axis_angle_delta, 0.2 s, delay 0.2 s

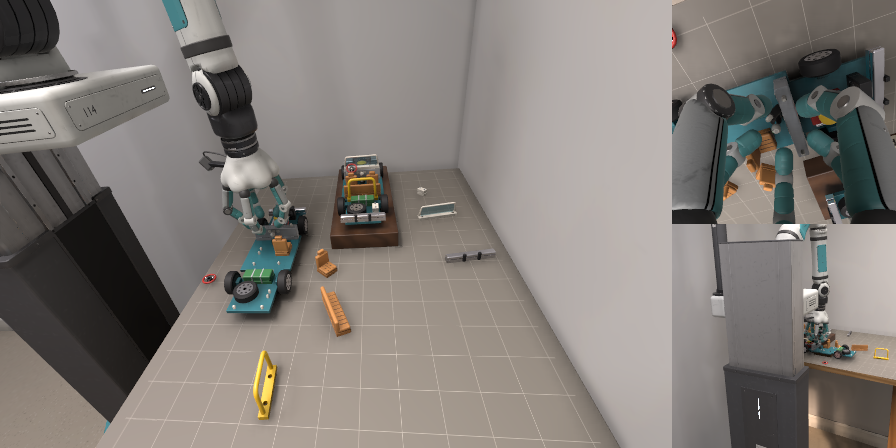R 387 -24 84, 1 7 -100, 97 23 3, 45, tips 0 -30 146, 29 -9 146, 18 25 147, -18 24 147, -28 -9 147. Base. Camera 571 -560 406, -6 84 -55, 99 0 -11

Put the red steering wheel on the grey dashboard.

position: 0.0 0.0 0.4; rotation: 0.18 0.95 -0.24 0.1; gripper: 4.5; thumb: 0.0 0.1 0.0; index: 0.0 0.0 0.0; middle: 0.0 0.0 0.0; ring: -0.1 0.0 0.0; little: 0.0 0.0 0.0
